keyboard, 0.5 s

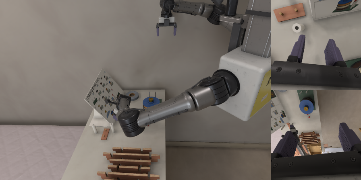R 149 413 1151, -5 100 -4, 99 5 -10, 94. L -221 855 899, -39 89 21, 50 1 87, 46. Base. Camera 987, -7 59 81, 99 12 0

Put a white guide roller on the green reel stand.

L> a39 f4 s26 i3 q2 j4
